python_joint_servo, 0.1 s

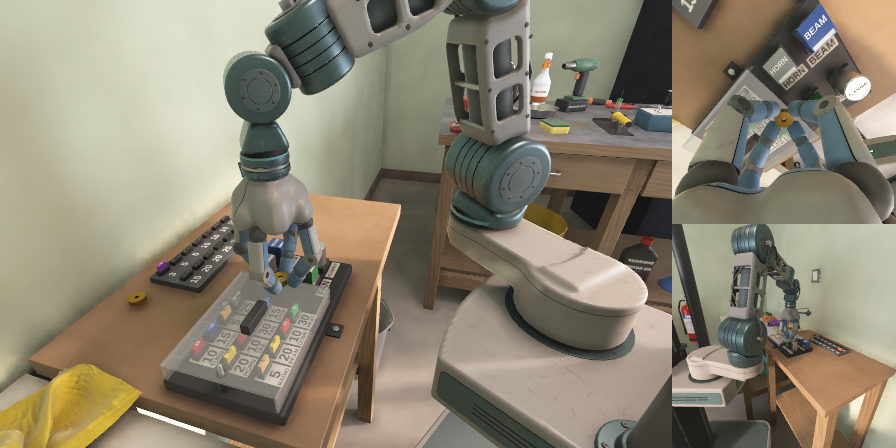R joints 17 -80 10 110 0 60 -147, 376 261 68, 0 0 -100, -86 -51 0, 21, tips 0 -20 158, 20 0 158, 0 20 159, -20 0 158. Torso joints 529. Base. Camera 20 482 387, 63 -60 -50, -69 -72 -2
arm.servo_j([0.291, -1.389, 0.178, 1.922, -0.005, 1.046, -2.571])
arm.gripper.move(0.021)
arm.move_thumb(0.000, -0.020, 0.158)
arm.move_index(0.020, 0.000, 0.158)
arm.move_middle(0.000, 0.020, 0.159)
arm.move_ring(-0.020, 0.000, 0.158)
torso.move(0.529)
base.move(0.000, 0.000, 0.000)

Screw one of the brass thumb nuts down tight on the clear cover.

arm.servo_j([0.304, -1.401, 0.183, 1.917, -0.008, 1.044, -2.089])
arm.gripper.move(0.003)
arm.move_thumb(0.000, 0.003, 0.143)
arm.move_index(-0.015, 0.000, 0.133)
arm.move_middle(0.000, -0.015, 0.134)
arm.move_ring(0.015, 0.000, 0.133)
